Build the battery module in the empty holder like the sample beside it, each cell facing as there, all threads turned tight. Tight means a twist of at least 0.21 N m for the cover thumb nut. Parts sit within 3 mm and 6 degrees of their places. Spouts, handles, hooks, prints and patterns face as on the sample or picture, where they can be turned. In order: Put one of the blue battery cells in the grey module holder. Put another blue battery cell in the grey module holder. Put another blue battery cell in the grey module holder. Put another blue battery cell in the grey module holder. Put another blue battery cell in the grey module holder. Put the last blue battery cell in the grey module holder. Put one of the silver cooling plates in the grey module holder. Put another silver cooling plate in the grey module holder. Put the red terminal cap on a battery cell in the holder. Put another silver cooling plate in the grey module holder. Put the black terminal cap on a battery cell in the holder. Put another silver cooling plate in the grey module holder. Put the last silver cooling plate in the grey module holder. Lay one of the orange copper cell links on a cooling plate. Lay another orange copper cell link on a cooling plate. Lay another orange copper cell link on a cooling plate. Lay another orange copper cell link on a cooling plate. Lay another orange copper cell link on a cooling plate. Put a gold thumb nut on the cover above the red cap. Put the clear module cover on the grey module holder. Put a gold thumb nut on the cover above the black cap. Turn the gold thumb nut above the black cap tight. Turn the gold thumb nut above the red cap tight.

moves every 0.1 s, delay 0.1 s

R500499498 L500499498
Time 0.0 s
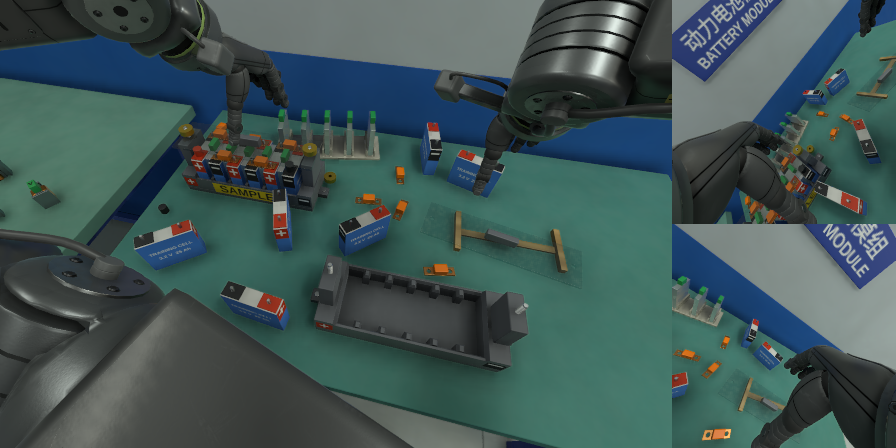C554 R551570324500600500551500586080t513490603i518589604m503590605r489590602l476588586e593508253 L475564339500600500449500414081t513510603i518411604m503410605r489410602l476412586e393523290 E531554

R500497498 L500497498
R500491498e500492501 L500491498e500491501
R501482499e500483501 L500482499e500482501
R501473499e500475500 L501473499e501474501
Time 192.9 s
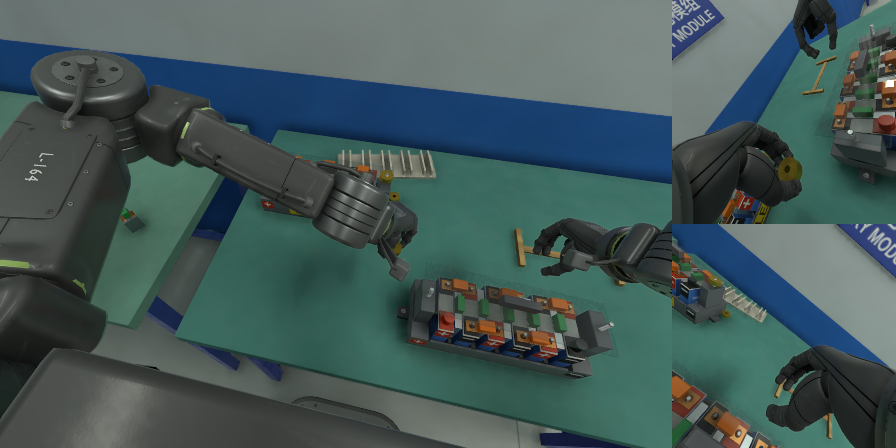C555 R585610307491600501522501597025t513520604i520558606m505558605r492534555l482533551e630550227 L525614316500600500427500432022t513479604i521443605m505444605r492464547l482465543e436552323 E512555

hold
hold
hold
hold
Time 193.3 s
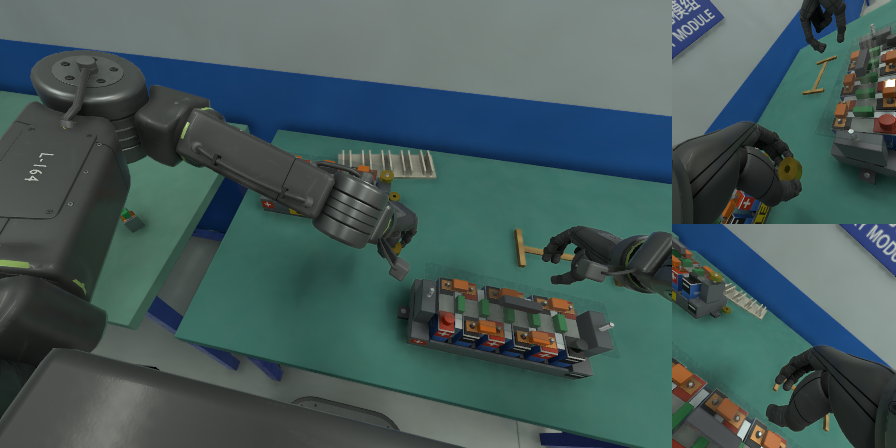C555 R587610304492600500522502598025t513520604i520558606m505558605r492534555l482533550e630552221 L525614316500600500427500432022t513479604i521443605m505444605r492464547l482465543e436552322 E512555

hold
hold
R498498500
R497498500
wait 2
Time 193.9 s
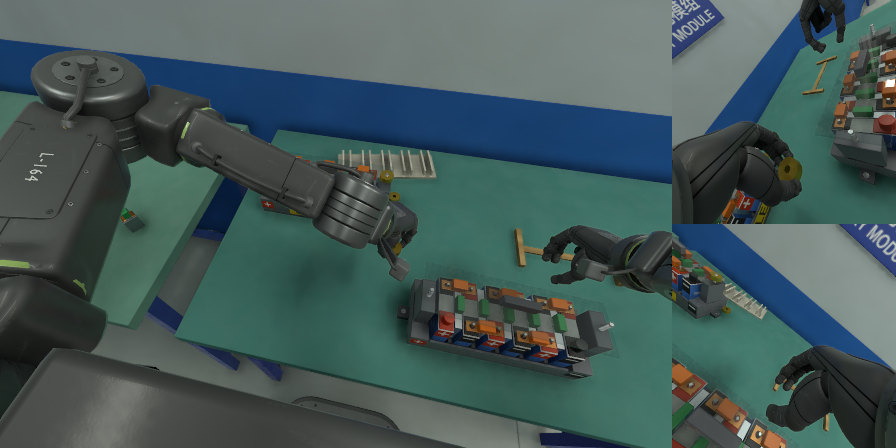C555 R587610304492600500522502597025t513520604i520558606m505558605r492534555l482533550e630552222 L525614316500600500427500432022t513479604i521443605m505444605r492464547l482465543e437552322 E512555

hold
B499501500
B492505500
Lt500488497 B480513500
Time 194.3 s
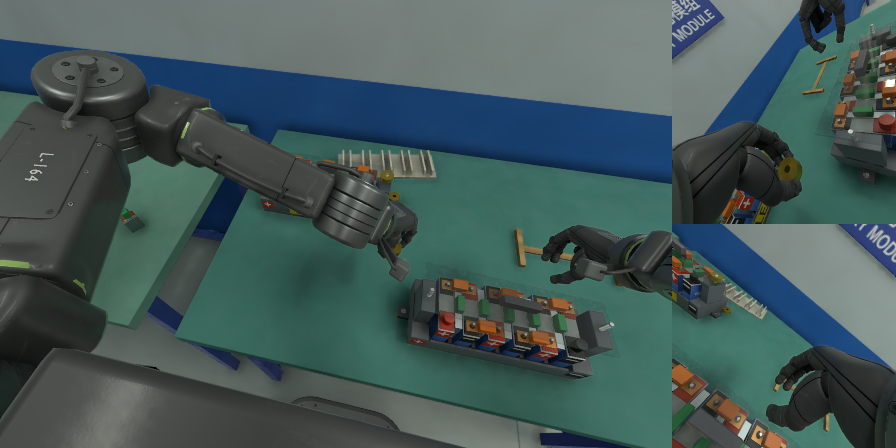C555 R586610304492600500522502597025t513520604i520558606m505558605r492534555l482533550e630552222 L525614316500600500427500432022t513479604i521443605m505444605r492464547l482465543e436552322 E512555

B470519500
B469520500
B478514500
hold
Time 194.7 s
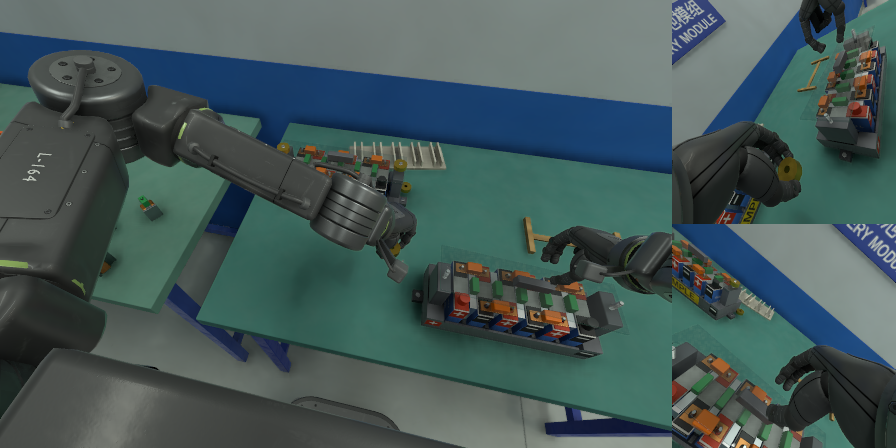C555 R586609304492600500522502598025t513520604i520558606m505558605r492534555l482533550e632552224 L525613316501600501427501432022t512479604i521444605m505444605r492464547l482465543e438552324 E512555

hold
hold
hold
hold
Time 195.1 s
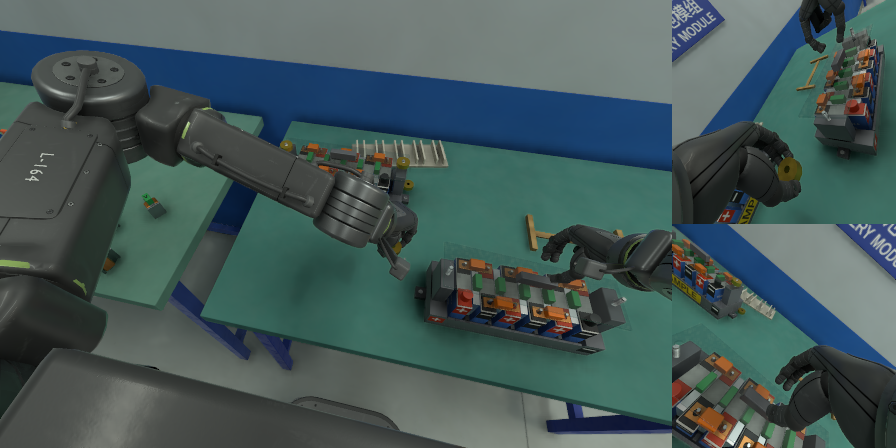C555 R586610304491600499522503597025t513520604i520558606m505558605r492534555l482533550e629551221 L524614316500600500427500432022t512479604i521444605m505444605r492464547l482465543e435552321 E512555

hold
hold
Lt502488497i498507498
hold
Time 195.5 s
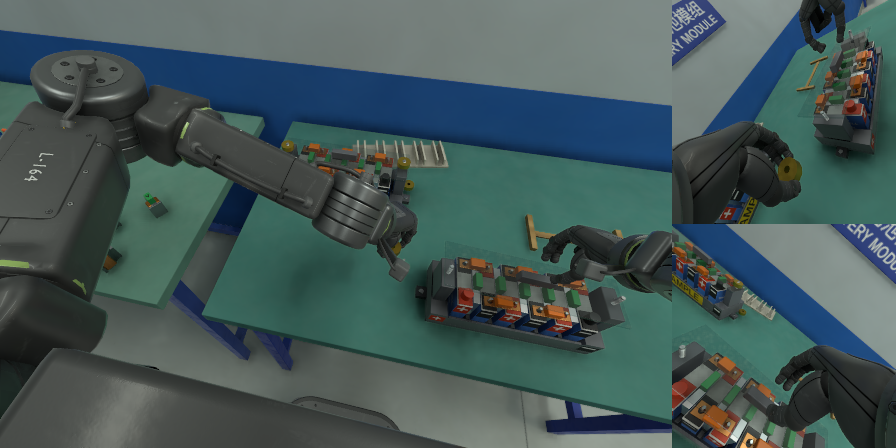C555 R587609305492600500522502597025t513520604i520558606m505558605r492534555l482533550e631552222 L525614316500600500427501432022t512479604i521444605m505444605r492464547l482465543e437552323 E512555

hold
hold
hold
R498503497
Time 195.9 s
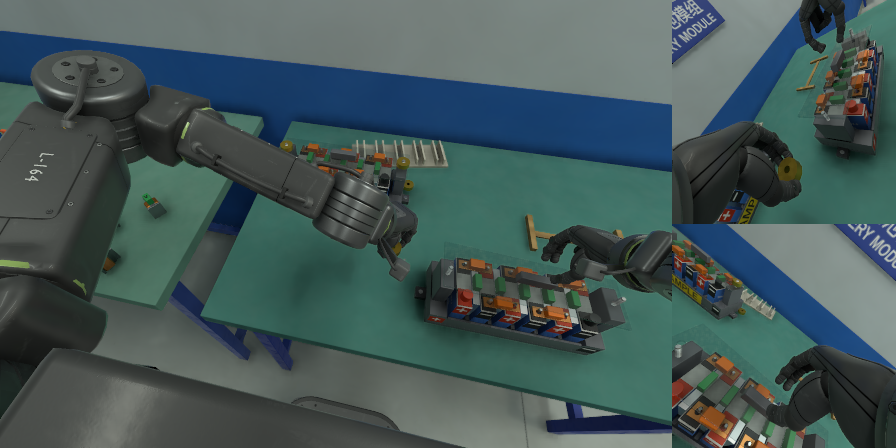C555 R586610304492600500522502597025t513520604i520558606m505558605r492534555l482533550e630552222 L525614316500600500427500432022t513479604i520444605m505444605r492464547l482465543e436552322 E512555

R498509497501500500500
R498517497
R497521497501499499500
R497520498
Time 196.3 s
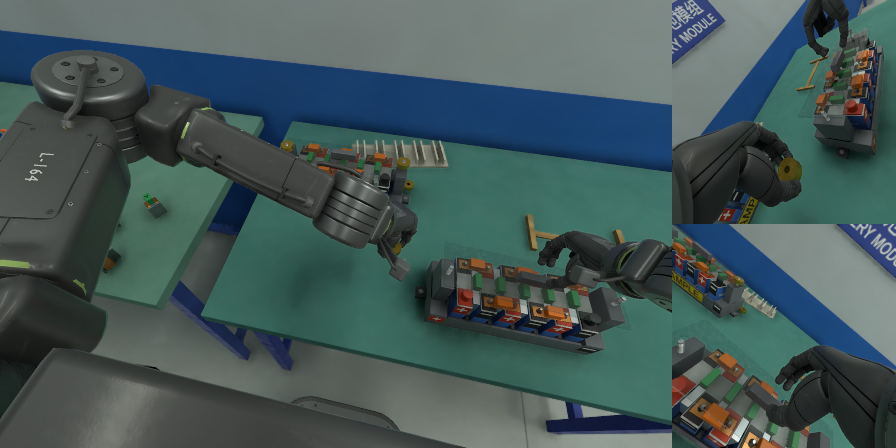C555 R586613304492600500522501598025t513520604i520558606m505558605r492534555l482533550e630552222 L525614316500600500427500432022t513479604i520444605m505444605r492464547l482465543e436552322 E512555

R497516498t500502500i500496500m500497500
R498509499501500500500t500504500i500494500m500495500
R498505499i500494500
Rt500504500i500494500m500495500
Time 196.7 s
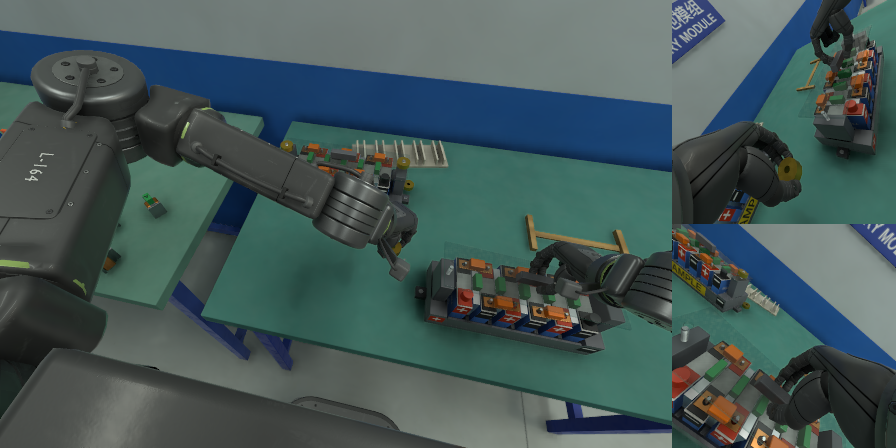C555 R586619303492600501521501598019t513523604i520554606m505555605r492534555l482533550e630553224 L525614316500600500427500432022t513479604i520444605m505444605r492464547l482465543e437552322 E512555

Ri500499499m500495500
Rt500503500m500495500
R499499499t500503500i500502500m500495500
Rt500501500i500498500m500499499
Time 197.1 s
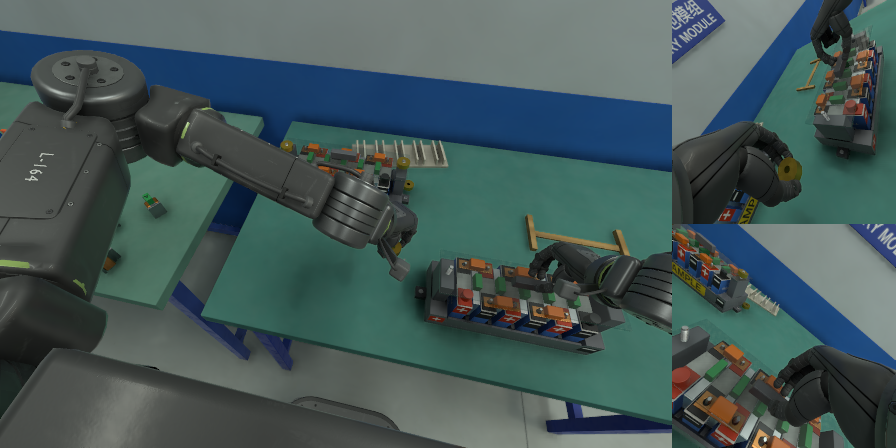C555 R586619304492600501522500598012t513526604i520552605m505549605r492534555l482533550e630553224 L525614316500600500427500432022t513479604i520444605m505444605r492464547l482465543e436552322 E512555

Rt500505498i499495499m500498498r500500499l501500499
Rr500500497l501500498
Rt500506498i500495499m500497499
R499498499t500505499l500500498
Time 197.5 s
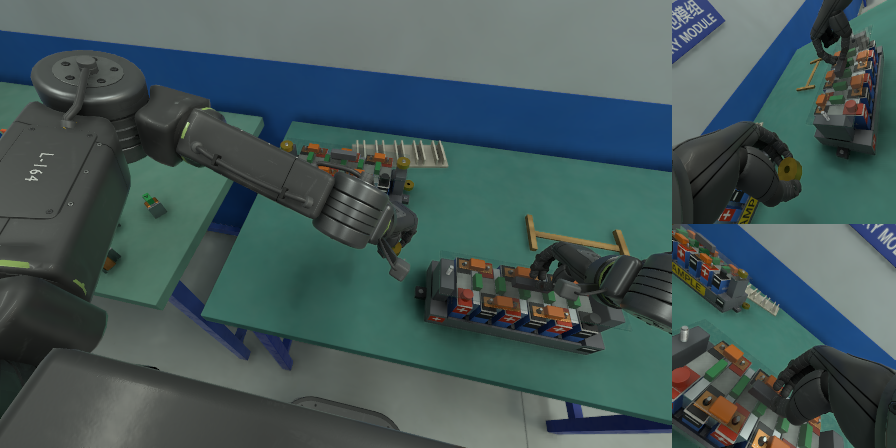C555 R586619304492600501522500598004t513531603i519548604m505548604r492534553l482533548e630553224 L525614316500600500427500432022t513479604i520444605m505444605r492464547l482465543e436552322 E512555

R499497498t500505499i500497499m500497499r500500498l500500498
Rt501504499m500496499r500500498
R498498497501499500500t501505498i499497499m500496498r500500498l501501498
Rr500500498
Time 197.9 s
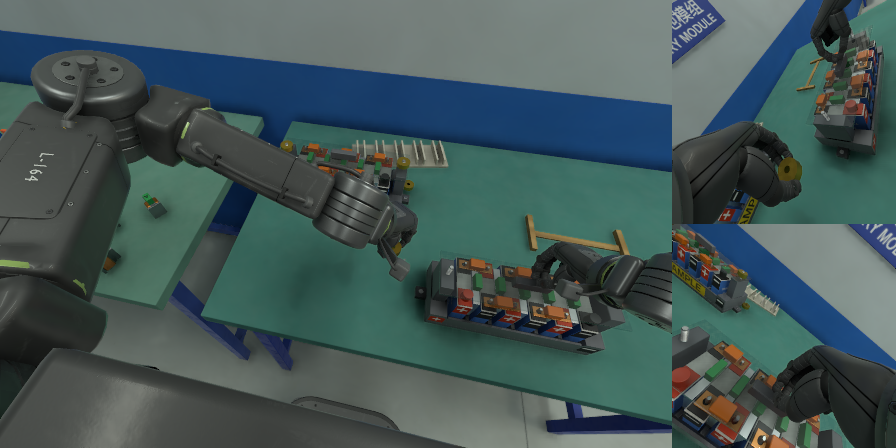C555 R586619303492600501522501598000t513536602i519545603m505544603r492534551l482533546e630553223 L525614316500600500427500432022t513479604i520444605m505444605r492464547l482465543e436552322 E512555

Rt499493503i501503502m500502502r500500505l500500504
R499499499t499496504i501500502m500499503
Rt499498503i501499501
Rt500503501i500495500m500497500
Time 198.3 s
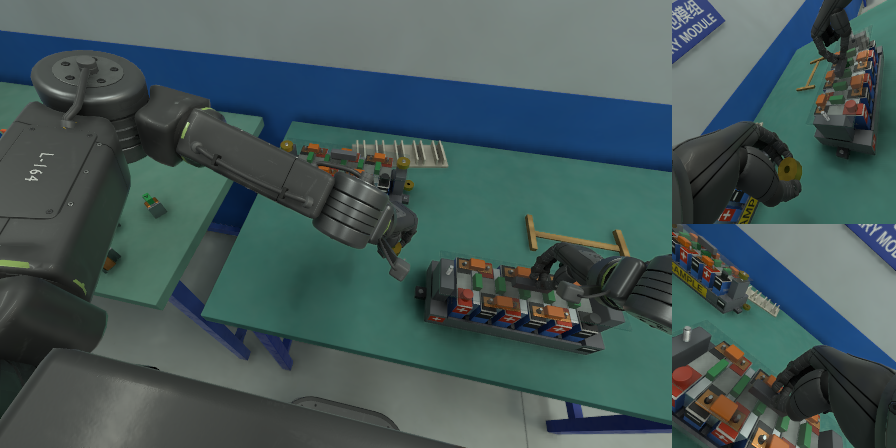C555 R586619303492600502521500598001t512532604i520546606m505544605r492534555l482533549e630553222 L525614316500600500427500432022t513479604i520444605m505444605r492464547l482465543e436552322 E512555

R499498499t500503499i500498499
R498493500t501508497i499496498m500496498r500500499l500500499 L499499499500498500500
R497486503t501513495i498494498m499494497r500500497l500500498 L500499499500496500500
R493480513t501510497i499496499l501500498 L501499499500493500500
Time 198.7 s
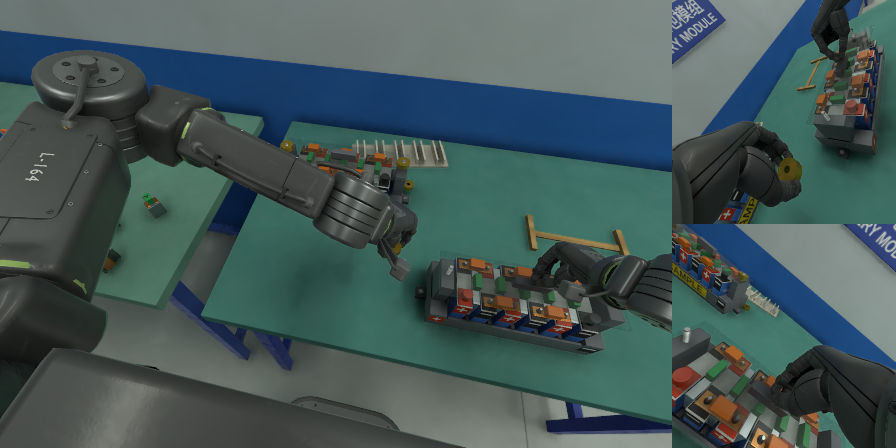C555 R585618303492600502521500598000t513535604i520542605m506542605r492534555l482533549e630553222 L525614316500600500428500431022t513479604i520444605m505444605r492464547l482465543e437552322 E512555

R488478525500500501500t500504499i499498500m500498499 L502499499500489500500e513497503
R482484540t500497500i500504500m500504500 L503499499500485500500e521491502
R477491552t500487501i501513501m501515501r500500502l500500501 L504499499500483500500e526485502
R474498558501500501500t500480500i501521500m501519501 L503500499500483500500e526483501
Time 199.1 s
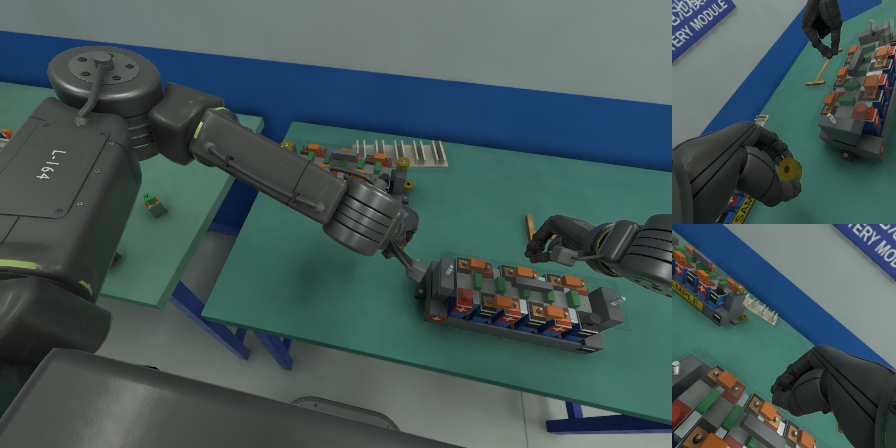C555 R582611313491600502521500598000t513534604i520544605m505544605r492534553l483533548e630550231 L526614316500600500438500422022t513479604i520444605m505444605r492464547l482465543e441551323 E512555

R473500560t500482500i500515500m500517500 L503499499500485500500e525480500
R472500560501500501500i499511500m499511500r500500501l500500501e476497564 L501499498500489500500e520484499
R472499561501500501500t500495500l500500501e472500560 L501498498501492500500e513487500
R472500561i500503500m500502500e469501556
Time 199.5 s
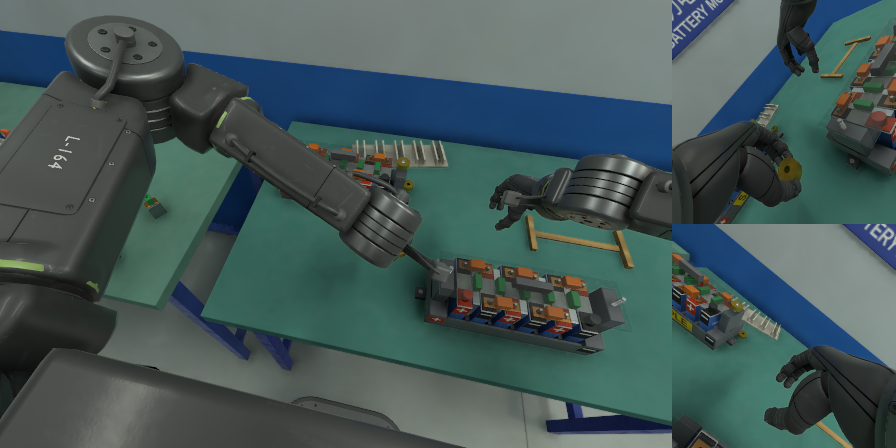C555 R572611334490599501521501598035t512515604i520563606m505563605r492534555l482533549e623546255 L527614315500600500452500412022t513479604i520444605m505444605r492464547l482465543e449545323 E512555

R473501562502500501500e465503554
R473501561502500501500e462502550
R473501561
R473501561501500501500
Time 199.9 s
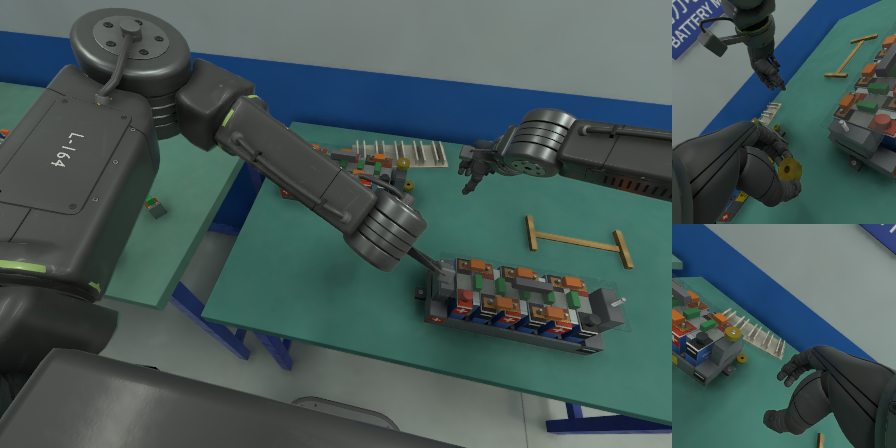C555 R563612356488599502520501598038t512514605i520564606m505564605r492534555l482533550e612546274 L528614315500600501455500411022t513479604i520444605m505444605r492464547l482465543e451544323 E512555

R473500561501501501500
R475502558
R477507553502501501500
R483520540502500501500
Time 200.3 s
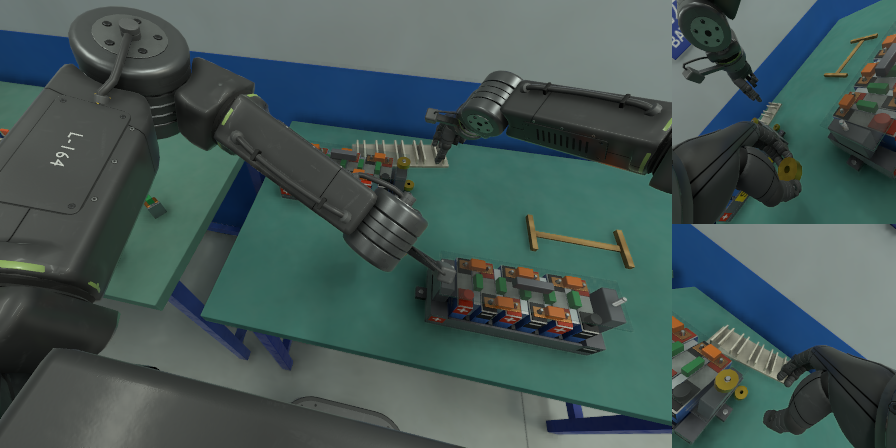C555 R554612377487599501521501598038t512514605i520564606m505564605r492534555l482533550e596549288 L528613315500600501454500411022t513479604i520444605m505444605r492464547l482465543e451544323 E512555

R489534526e463527517
R495545512e473529510
R499549504e478530507 Lt500488497i500507498
R501550500
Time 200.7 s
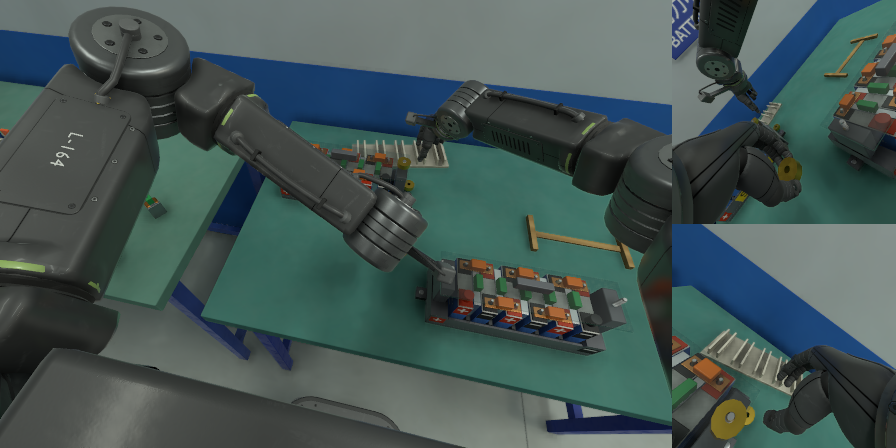C555 R550622386486599502521501598038t512514605i520564606m505564605r492534555l482533550e582558295 L528613315500600501454500411022t513479604i520444605m505444605r492464547l482465543e451544322 E512555

R501548498
R501538498
R500527498
R500514498
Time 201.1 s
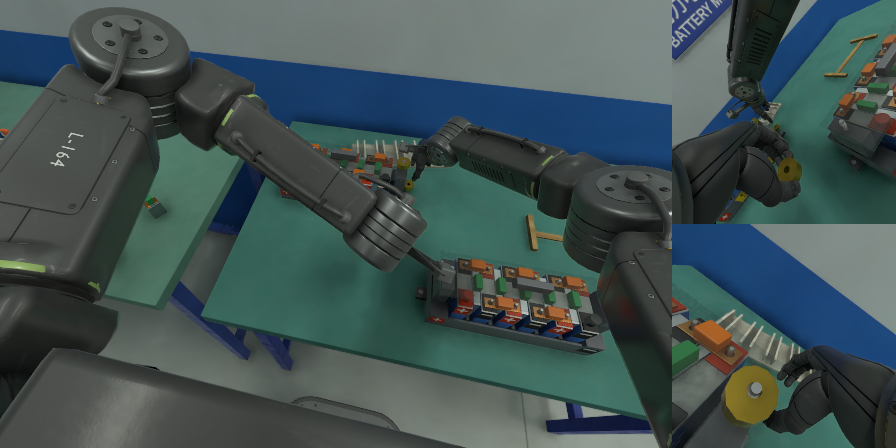C555 R550640386486599503521500598038t512514605i520564606m505564605r492534555l482533550e577568296 L528614315500600501454500411022t512479604i521444605m505444605r492464547l482465543e451544322 E512555

R499506498
Lt502488497
hold
R500499498
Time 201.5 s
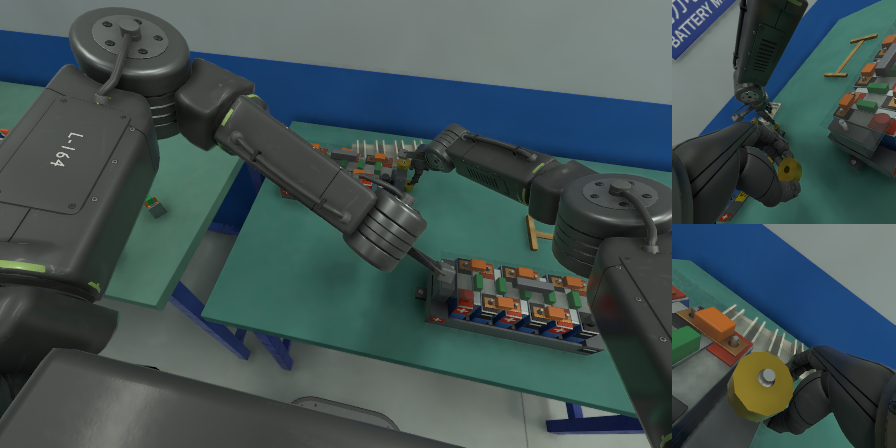C555 R550642386486599503521500598038t512514605i520564606m505564605r492534555l482533550e575571296 L528614315500600501454500411022t512479604i521444605m505444605r492464547l482465543e451544323 E512555

hold
hold
hold
R501499497 Lt503488497
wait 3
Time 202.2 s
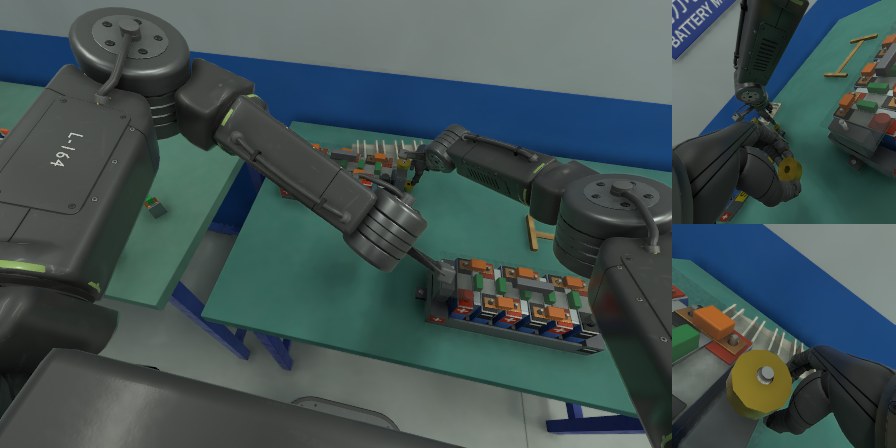C555 R551643386486599503521500598038t512514605i520564606m505564605r492534555l482533550e575571296 L528614315500600501454500411022t513479604i521444605m505445605r492464547l482465543e451544323 E512555

hold
R498503498
R497508498
R495517498
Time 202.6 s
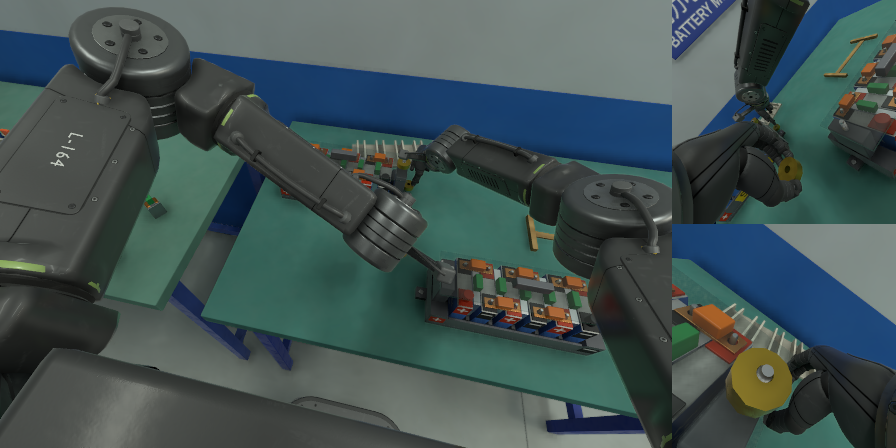C555 R551643386486599503521500598038t512514605i520564606m505564605r492534555l482533550e575571296 L528614315500600501454500411022t513479604i521444605m505445605r492464547l482465543e451544323 E512555

R495521499
R495521499
R497516498t500504500i500496500m500497500
R498510498t500506500i500494500m500495500
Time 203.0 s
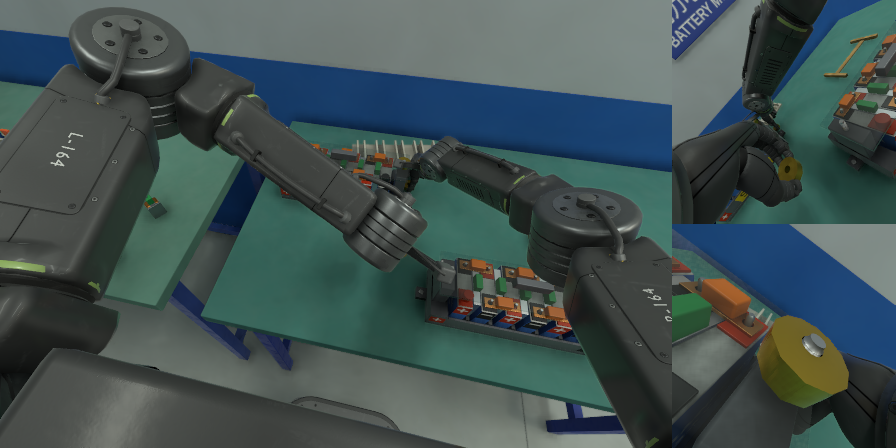C555 R549650386486599503521500598038t512514605i520564606m505564605r492534555l482533550e570576295 L528614315500600501454500411022t513479604i521444605m505445605r492464547l482465543e451544323 E512555

Rt500506500i500494500m500495500
Rt500505500i500494500m500495500
Rt500504500i500494500m500495500
Rt500499500i500494500m500495500
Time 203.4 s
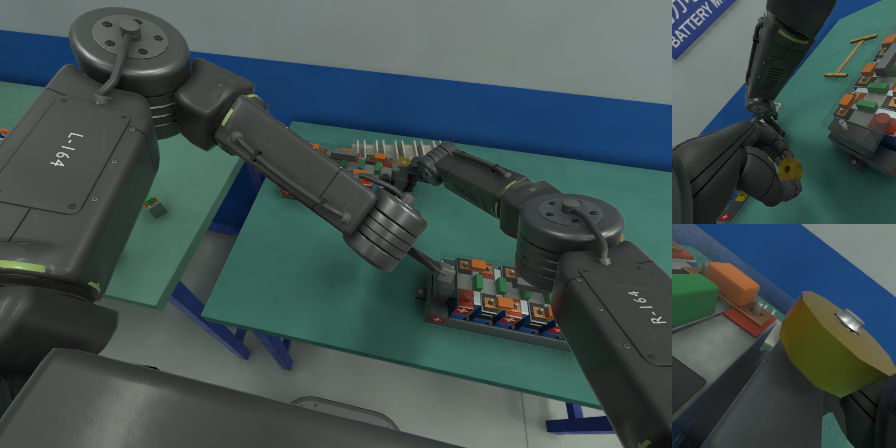C555 R549652387486599503521500598025t513520605i520557606m505558606r492534555l482533550e567578295 L528614315500600501454500411022t513479604i521444605m505445605r492464547l482465543e451544323 E512555

Rt500502499i500497499m500499499
Rt501509498i499497499m500498499r500500499l500500499
Rt502516496i499496498m500496498r500500497l500500498
Rt502516496i499494498m500495498
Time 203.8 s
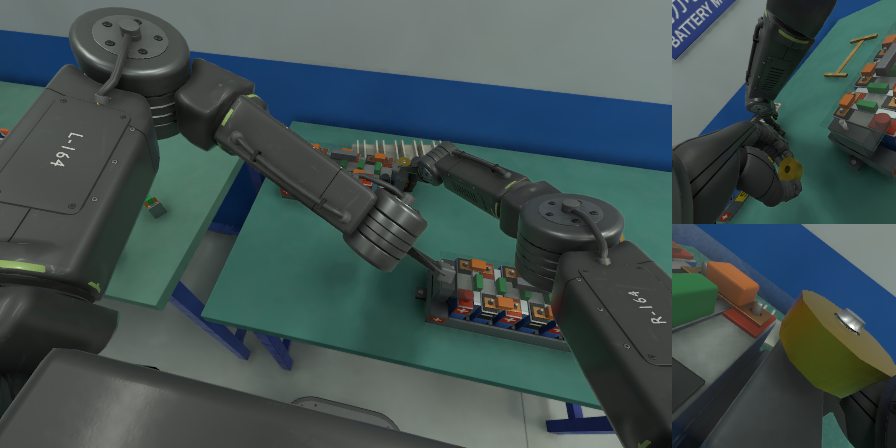C555 R549652387487599503521500598023t512520604i520555606m505557605r492534555l482533549e567578295 L528614315500600501454500411022t513479604i521444605m505445605r492464547l482465543e451544323 E512555

Ri499492498m499494498l501500498
R500493497t501513497m499493498r500500498l501500498
R501485497r500500498
R504470497r500500498l500500498e521477502
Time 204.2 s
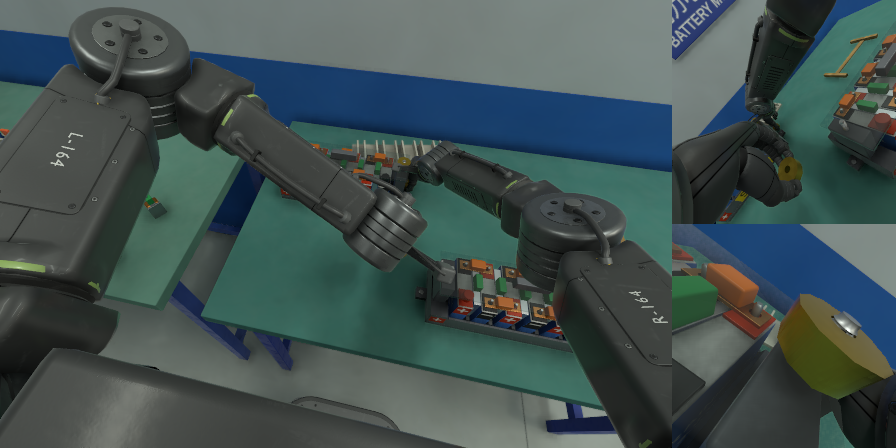C555 R549652387486599503521500598022t513521604i520555606m505557605r492534552l483533547e568578295 L528614315500600501454500411022t513479604i521444605m505445605r492464547l482465543e451544322 E512555

R505456496 L501499498
R508444496r499500498l500500498 L506500497e509492499
R508438495 L515500495e520487498
R509435495 L530500493e533497497
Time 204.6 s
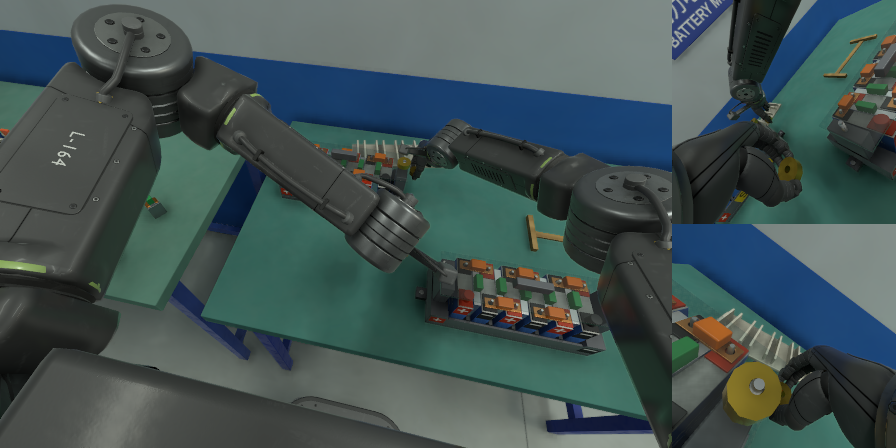C555 R551637386487599503521500598022t513521604i520555606m505556605r492533549l482533545e577568296 L529614315500600501454500411022t513479604i521444605m505445605r492464547l482465543e452543322 E512555

R509436494r500501499l500501499 L544500490499500500500e541507496
R513444489500496500500 L552500488e547511493
R517455481500492500500 L552501488
R524472469500487499500 L540503490500500499500
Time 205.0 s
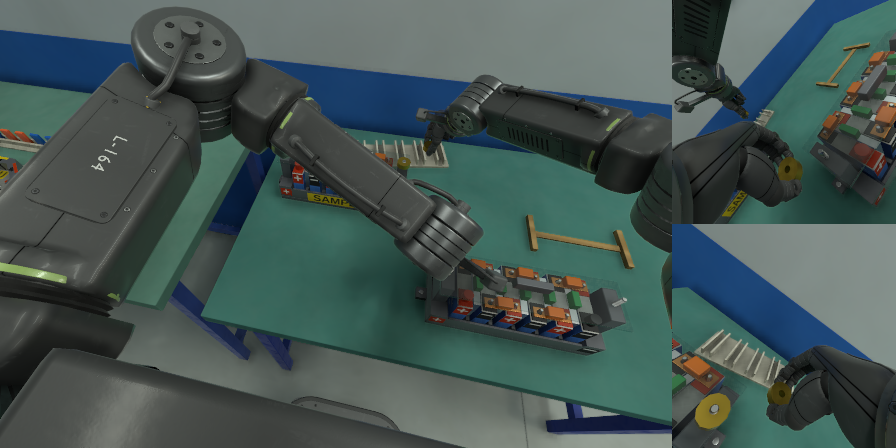C555 R555616384487599503519499598022t513521604i520555606m505556605r492534548l482534544e587555293 L543614312499600499455499411022t513479604i521444605m505445605r492464547l482465543e466543321 E512555

R529485459500483499500r500501499l500501499 L525505493e521516495
R532496452499479499500 L511504496
R533499450499478499500
R533501449500477499500
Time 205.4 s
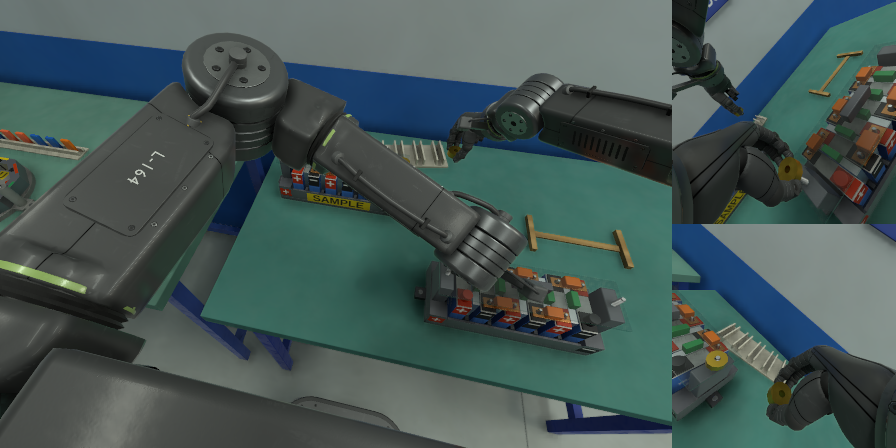C555 R565612370488599501499499600022t513521604i520555606m505556605r492535547l482535543e602550283 L552616310500600499455499411022t513479604i521444605m505445605r492464547l482465543e475548319 E512555

R534501449500477499500e538502455 Le499500500
R534501449500477499500e533504456
R535501449499477499500e530506455
R534501449499477499500e525507456
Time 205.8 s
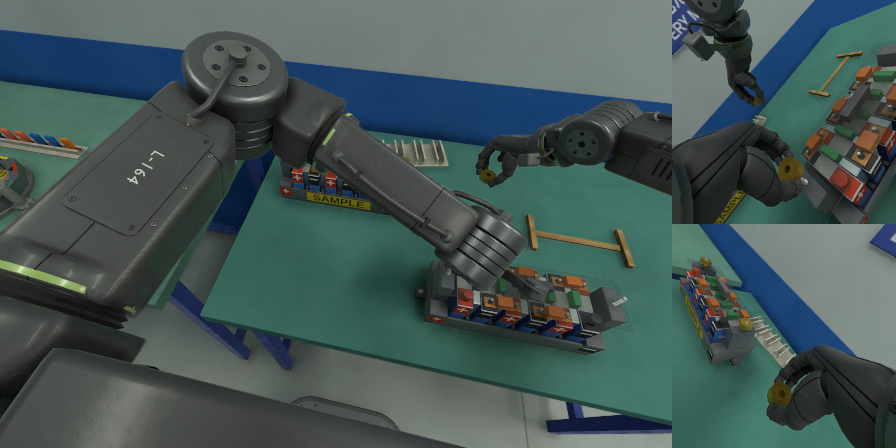C555 R577612353489599498472499596022t513521604i520555606m505556605r492535547l482535543e617550267 L552616310500600499455500411022t513479604i521444605m505445605r492464547l482465543e475547319 E512555

R534502449499477500500
R534501450499477500500
R534501450499477500500
R534500450499477500500
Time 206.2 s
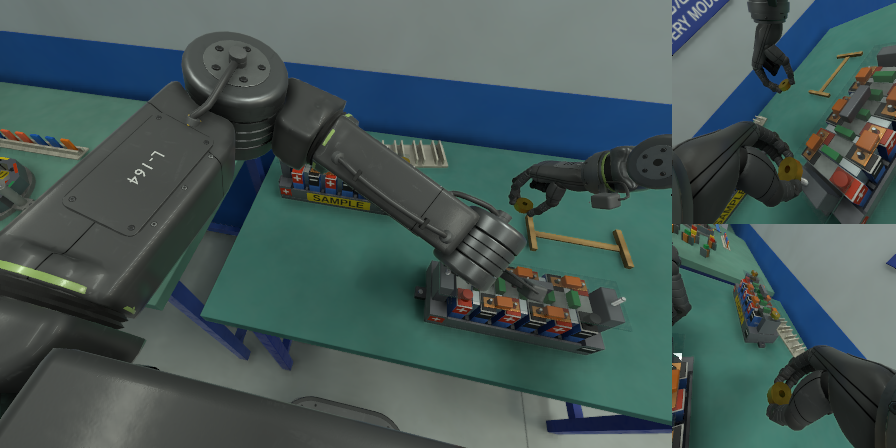C555 R589613336491599495448500585022t513521604i520555606m505556605r492535547l482535543e625553251 L552616310500600500455500411022t513479604i521444605m505445605r492464547l482465543e475547319 E512555

R534501449499477500500
R534501449499477501500
R535501449499477501500
R535501449498477501500
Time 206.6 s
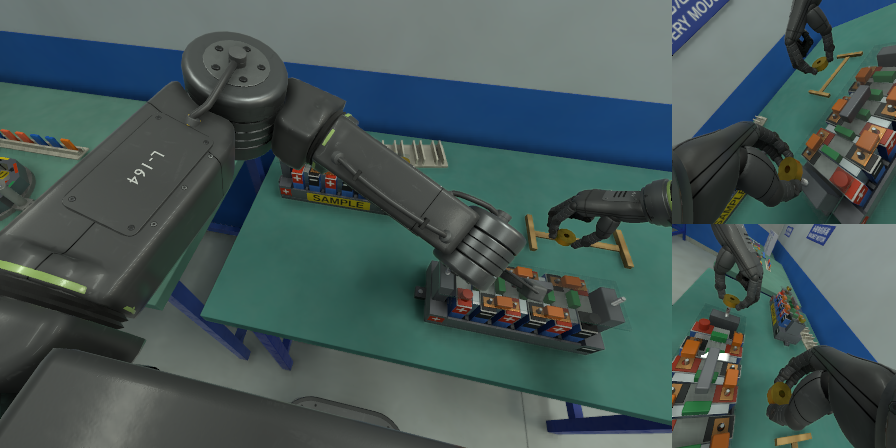C555 R601613319493599492427500568022t513521604i520555606m505556605r492535547l482535543e629555237 L552616311500600500455500411022t513479604i521444605m505445605r492464547l482465543e475547319 E512555

R534501450498478501500
R531501454498479501500
R528501459499481501500
R520503470499486501500
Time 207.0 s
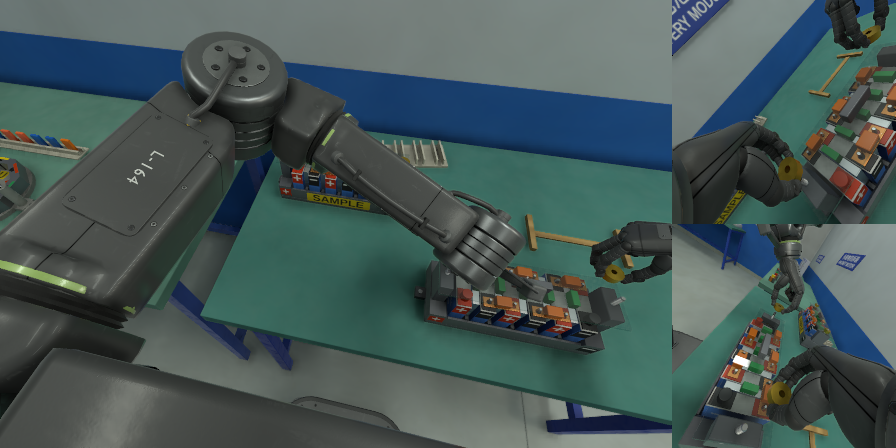C555 R613614302494599489412500547022t513521604i520555606m505556605r492535547l482535543e629555228 L552616311500600500455500411022t513479604i521444605m505445605r492464547l482465543e475547319 E512555

R512505481499491500500
R505504491
R501502496
hold
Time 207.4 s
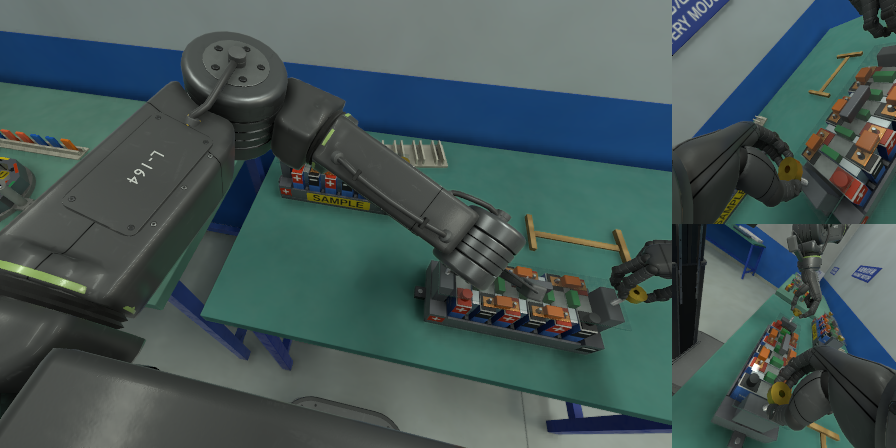C555 R618616296495599488407500538022t513521604i520555606m505556605r492535547l482535543e629555225 L552616311500600500455500411022t513479604i521444605m505445605r492464547l482465543e475547319 E512555

Lt500488497i498507498m500505498
hold
Rt500514497m501494498r500501499
hold
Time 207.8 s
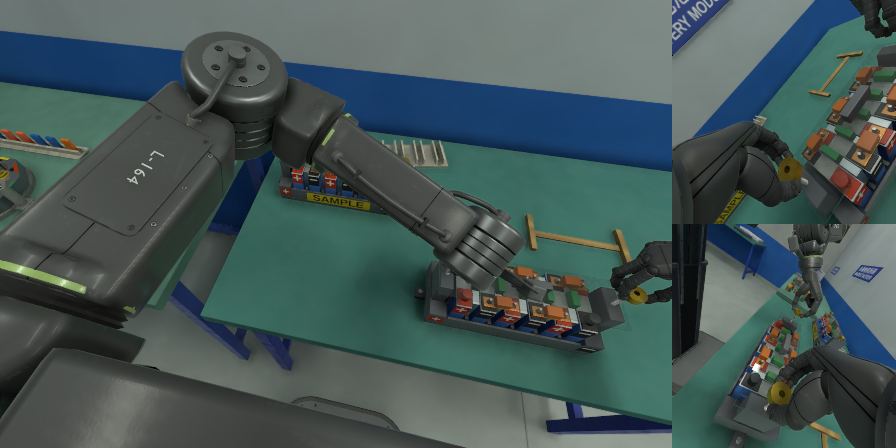C555 R618616296495599487407500537022t512521604i520555606m505556605r492535547l482535543e630555225 L552616311500600500455500411022t512479604i520444605m505445605r492464547l482465543e475547319 E512555

R498499500 L498499499
hold
R498499500
hold
hold
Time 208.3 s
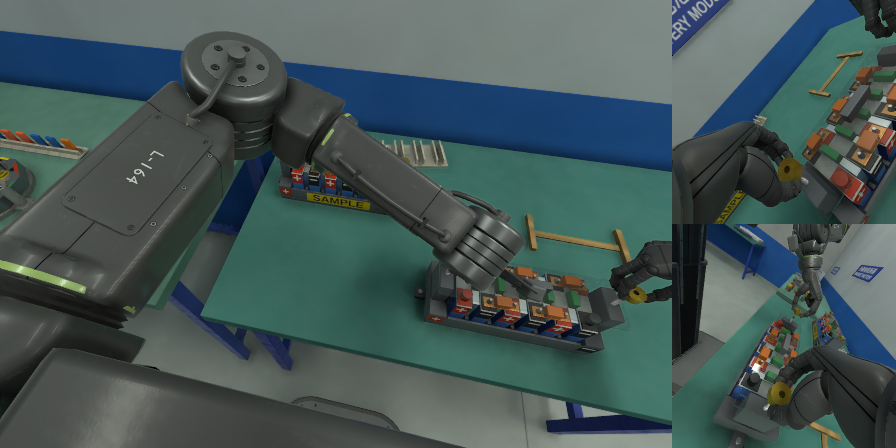C555 R618616296495599487407500537022t511521605i520555606m506556605r492536547l482535543e630555225 L552616311500600500455500411022t512479604i520444605m505445605r492464547l482465543e475547319 E512555

R499500500501500499500 L496500500501500500500
R499502500501500498500t503514496 L495502500502500501500
R499504500 L495505499e501508500
R499506500 L497507498e499513501
R499509499 L498510499t502488497
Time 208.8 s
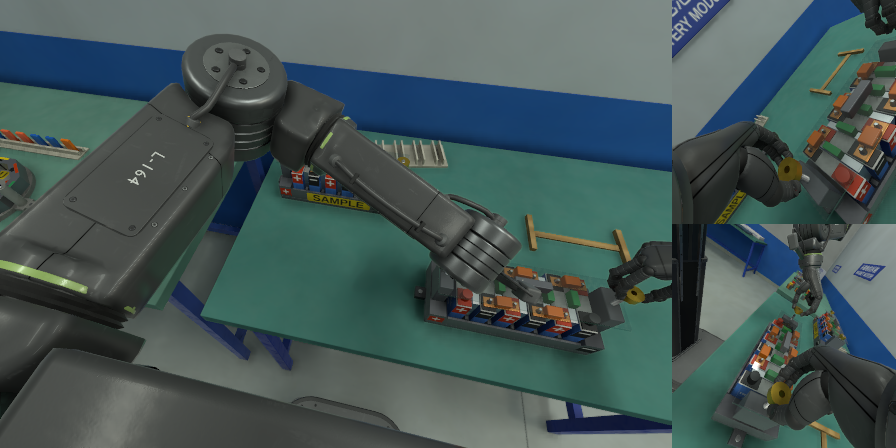C555 R618617296496599488407501537022t512521604i520555606m506556605r492536547l482535543e630555225 L551617311499600501455501411022t512479604i520444605m505445605r492464547l482465543e474548319 E512555

R499511499 L499511499
R499510499 L499511499
R499509499 L499509499e499514500
hold
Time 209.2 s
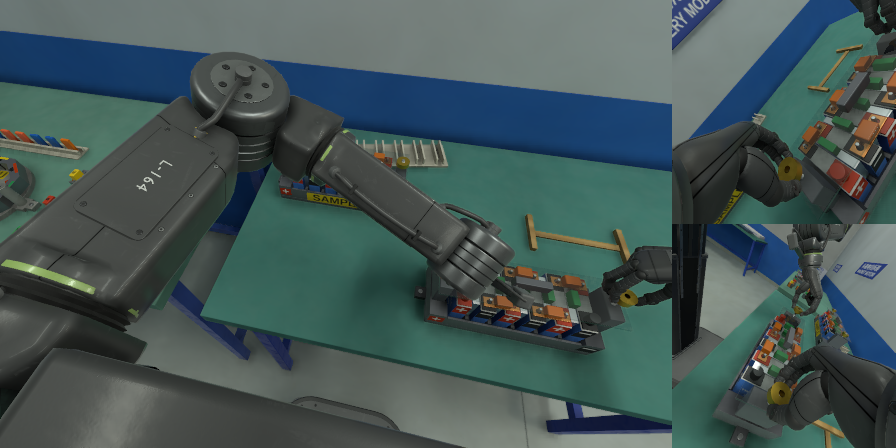C555 R618621296496599488407501537022t512521604i520555606m506556605r492536547l482535543e629556226 L551621311499600501455501411022t513479604i520444605m505445605r492464547l482465543e474552319 E512555

hold
hold
R498499499
L499499499
Rt502511497i499495498m499495498 L499499499501503500500t502485496i499508498m500506498
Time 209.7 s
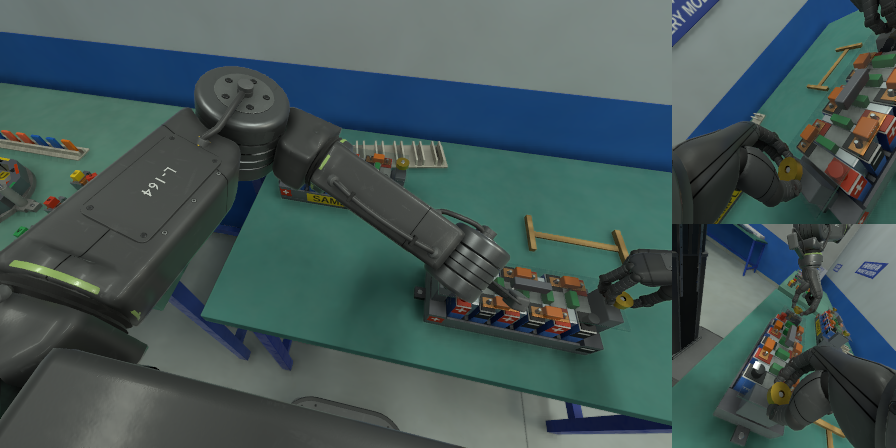C555 R618623296496599488407501537022t512521604i520555606m506556605r492536547l482535543e629556226 L551623311499600501455501411022t513479604i520444605m505445605r492464547l482465543e474556320 E512555

Rt501504499i500498499m500498499 L499499499500521500500t502484496i499509498m499507498e490488504
R498499499501500500500t500499500i500501500m500501500 L499499499500542501500t502483496
R499498499504500499500t500499500i500502500m500502500 L498499499499557501500t502484496e468478508
R499498499507500498500t500499500i500503500m500503500e500497493 L498499499499562501500t501485496i498508498m500505498e473475504
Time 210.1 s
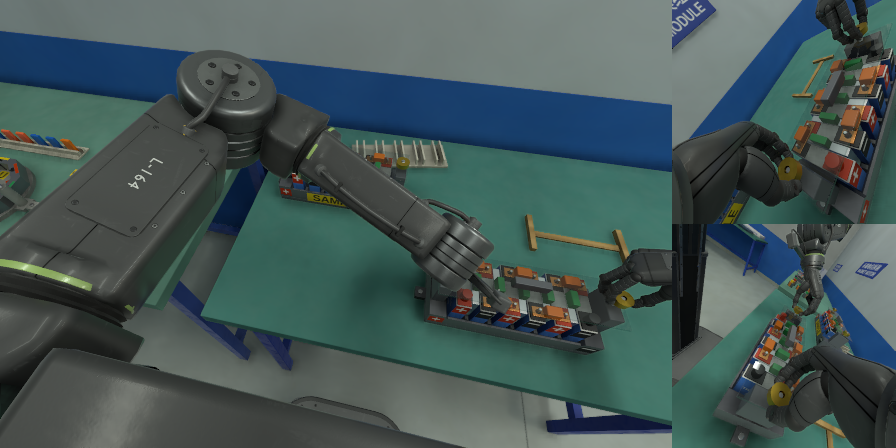C555 R618622296496599489407501537025t512519604i520555605m506557605r492536547l482535543e629556226 L551622311498600502430500428022t513479604i521444605m504445605r492464547l482465543e470552321 E512555

R499499498508500497500t500499500i500503500m500503500 L497500499499559501500t501487497i498507498e480480503
R499498498508499497500t500495500i500507500m500505500r500499501l500499501 L497500499499556500500t500490498i499507498m501504499e488484501
R499499498506499498500t501506499i499498499m499498499r500498509l501498507 L498500499499551500500t500491498i499507498e496492500
R499499499504499499500t502519496i499490498m499491498r500498507l501498506 L499499500499547499500t500492498e495517502
